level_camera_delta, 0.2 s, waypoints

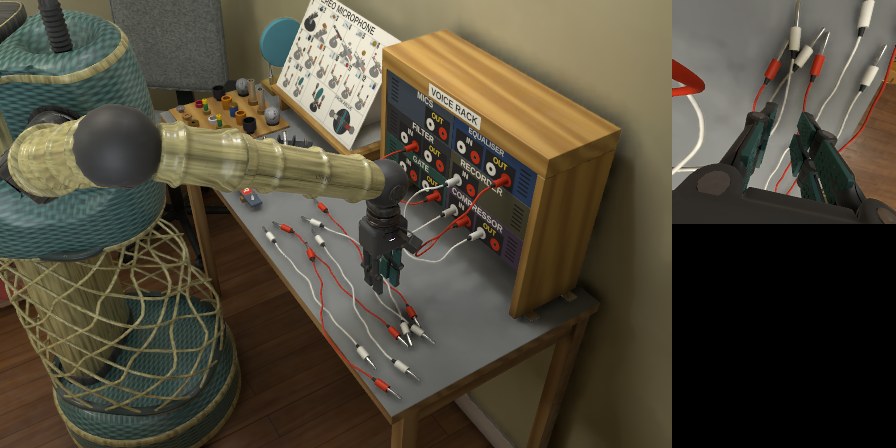R 67 947 952, 0 100 -2, -85 -1 -53, 28. Camera 1827, -2 65 76, 100 3 0

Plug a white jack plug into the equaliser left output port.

R499503501500499500500
